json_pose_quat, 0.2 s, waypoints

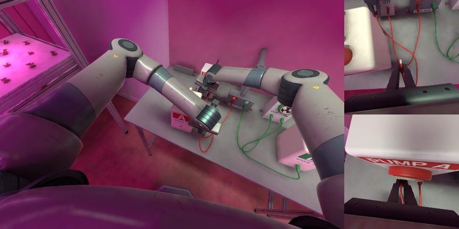R 790 -65 57, 34 16 -93, -29 -92 -26, 14. L 479 -87 111, 35 -9 -93, -23 -97 1, 14. Base. Camera 128 11 728, 56 10 -82, 17 -99 0
{"right": {"position": [0.790, -0.065, 0.057], "rotation": [0.108, -0.968, 0.166, -0.156], "gripper": 0.014}, "left": {"position": [0.479, -0.087, 0.111], "rotation": [0.027, 0.977, -0.112, 0.181], "gripper": 0.014}, "base": [0.000, 0.000, 0.000]}

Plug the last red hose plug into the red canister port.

{"right": {"position": [0.802, -0.069, 0.057], "rotation": [0.108, -0.968, 0.167, -0.157], "gripper": 0.000}, "left": {"position": [0.480, -0.088, 0.111], "rotation": [0.025, 0.977, -0.108, 0.180], "gripper": 0.000}, "base": [0.000, 0.000, 0.001]}
